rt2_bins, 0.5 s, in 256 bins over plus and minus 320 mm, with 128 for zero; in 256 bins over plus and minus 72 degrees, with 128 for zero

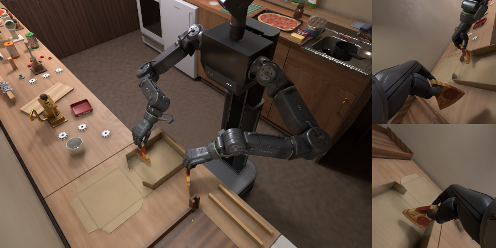R 572 -23 122, 23 3 -97, 97 12 23, 0, tips 13 31 104, 14 47 105, 5 36 60, -8 34 54, -18 33 48. L 522 217 190, 26 -20 -95, -75 58 -33, 0, tips 13 -31 104, 14 -47 105, 6 -36 60, -8 -34 54, -18 -33 48. Base. Camera 882 610 970, -46 -51 -73, -74 67 -1

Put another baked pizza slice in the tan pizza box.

0 113 127 111 130 104 128 254 128 128 128 128 128 128 128 128 128 128 128 128 128 128 128 128 128 128 128 128 128 255 128 128 128 128 128 128 128 128 128 128 128 128 128 128 128 128 128 128
